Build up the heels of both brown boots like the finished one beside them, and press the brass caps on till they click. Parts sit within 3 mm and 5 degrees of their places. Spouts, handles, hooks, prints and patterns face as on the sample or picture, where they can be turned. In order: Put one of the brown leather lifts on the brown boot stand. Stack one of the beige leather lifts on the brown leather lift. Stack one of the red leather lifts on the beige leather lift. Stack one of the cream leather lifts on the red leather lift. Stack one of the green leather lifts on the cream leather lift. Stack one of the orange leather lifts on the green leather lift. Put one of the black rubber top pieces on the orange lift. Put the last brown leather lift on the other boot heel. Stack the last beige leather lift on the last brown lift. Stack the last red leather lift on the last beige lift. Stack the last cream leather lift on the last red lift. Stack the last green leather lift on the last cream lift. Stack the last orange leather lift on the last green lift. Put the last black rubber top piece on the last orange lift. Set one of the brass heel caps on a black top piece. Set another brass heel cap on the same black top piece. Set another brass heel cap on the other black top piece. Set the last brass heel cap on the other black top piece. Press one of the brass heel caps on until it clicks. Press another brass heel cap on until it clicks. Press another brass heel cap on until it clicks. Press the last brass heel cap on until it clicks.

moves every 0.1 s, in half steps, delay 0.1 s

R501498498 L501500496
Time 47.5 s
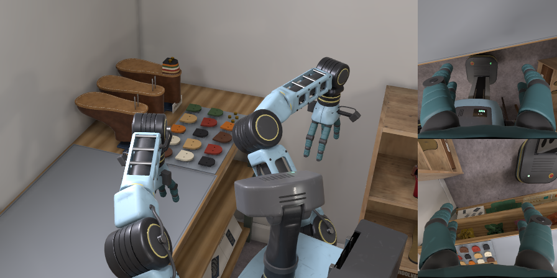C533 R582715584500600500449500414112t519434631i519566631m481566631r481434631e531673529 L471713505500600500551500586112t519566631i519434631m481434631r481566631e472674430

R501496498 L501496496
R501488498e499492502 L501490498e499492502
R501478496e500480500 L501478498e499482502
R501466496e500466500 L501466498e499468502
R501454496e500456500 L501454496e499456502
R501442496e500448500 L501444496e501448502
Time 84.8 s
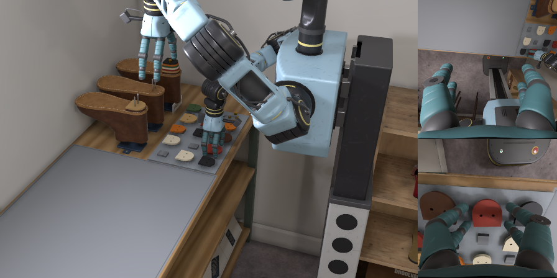C533 R508766652500600500474500403062t519461631i519539631m481539631r481461631e566692698 L471649568500600500526500597112t519566631i519434631m481434631r481566631e504610501

R501500498
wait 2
R501498498t499505500i500495500m500495500r500505500
hold
R501496498t500505500i500495500m500495500r500505500
Rt500505500i500495500m500495500r500505500
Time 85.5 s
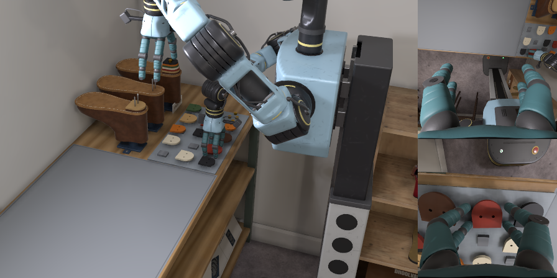C533 R508766652500600500474500403054t518465631i519535631m481535631r481464631e566692698 L471649568500600500526500597112t519566631i519434631m481434631r481566631e504611501

Rt500505500i500495500m500495500r500505500
R500494500t500505500i500495500m500499500r500501500
R500474500t500505500i500495500
R496450499t500500501i500499500
R474422500t500503499i500494499m500493499r500507499e478476508
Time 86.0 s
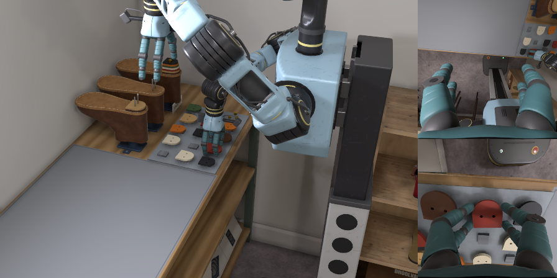C533 R507764652500600500474500403044t519471631i519530631m481534631r481466631e566691698 L471649568500600500526500597112t519566631i519434631m481434631r481566631e504611501

R450402498500502500500t500506498i500489498m500487498r500512498e459480502
R426390498500504500500t500509497i500486496m500484497r500515497
R412384497500506500500t500508498i500487497
R405382499500506500500
R403380498500506500500
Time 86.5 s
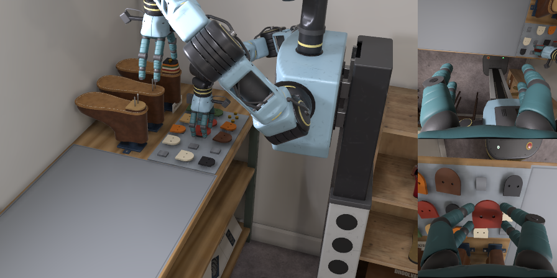C533 R496745652500600500472500404041t519472630i519528631m481533631r481468631e559688698 L471649568500600500526500597112t519566631i519434631m481434631r481566631e504611501

R402382499500506500500
R399384499500506500500
R391394503
R384406508500504500500e402454452
R385426511e410446451
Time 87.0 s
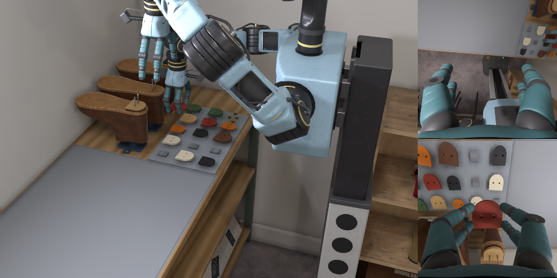C533 R475724653501600500468500405041t519472630i519528631m481533631r481468631e541684692 L471649568500600500526500597112t519566631i519434631m481434631r481566631e504611501

R391444516e420444452
R413464514e439460457
R439480511
R465490507
hold
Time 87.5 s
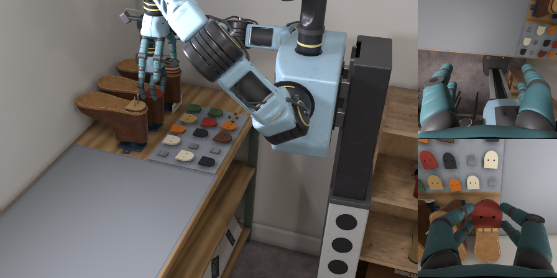C533 R457715655501600499467500405041t519472630i519528631m481533631r481468631e527676684 L471649568500600500526500597112t519566631i519434631m481434631r481566631e504611501

hold
hold
hold
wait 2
R485500506
R464500512500502500500
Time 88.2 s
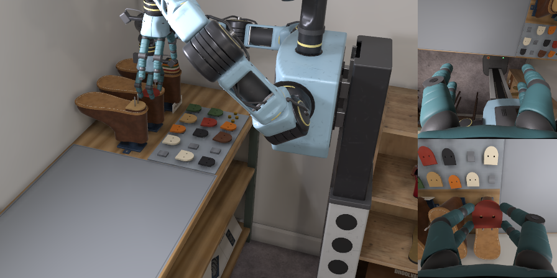C533 R456714656500600500467500405041t519472630i519528631m481533631r481468631e526675683 L471649568500600500526500597112t519566631i519434631m481434631r481566631e504611501

R443500518
R434502523
R443508518502502501500
R460516514
R480520509
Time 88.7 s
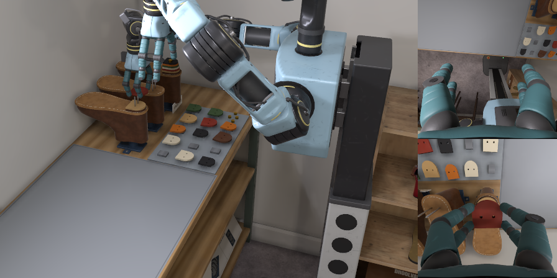C533 R445715659501600500466500406041t519472630i519528631m481533631r481468631e520672676 L470649568500600500526500597112t519566631i519434631m481434631r481566631e504611501

R491522505
R499522502
R500526500
R503536500
R503544500
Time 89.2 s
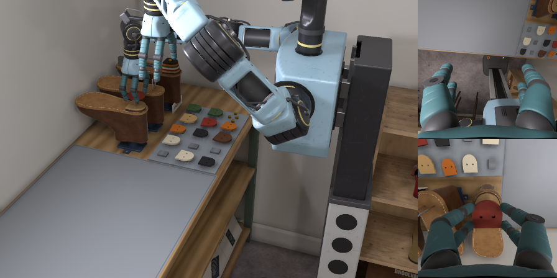C533 R443720660500600500466500406041t519472630i519528631m481533631r481468631e518673673 L471649568500600500526500597112t519566631i519434631m481434631r481566631e504611501

R503542500
R503534500
R503522500
hold
hold
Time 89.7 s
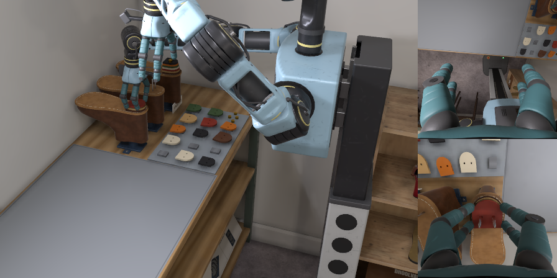C533 R443727660500600500466500406041t519472630i519528631m481533631r481468631e518676673 L471649568500600500526500597112t519566631i519434631m481434631r481566631e504611501

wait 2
R503500500t500504500i500494499m500493499r500507499
Rt500499500i500499500m500499500r500499500
Rt500498500i500502500m500502500r500498500
R503498500t500496500i500504500m500504500r500496500
R507482498t500493500i500509500m500507500r500494500
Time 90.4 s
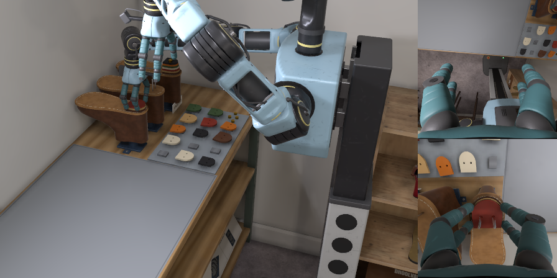C533 R443728660500600500466500406044t519470631i519529631m481534631r481466631e519676673 L471649568500600500526500597112t519566631i519434631m481434631r481566631e504611501

R514466496m500505500r500495500
R542462483i500505500m500501500r500499500
R577472470
R606494460500502500500
R618516455
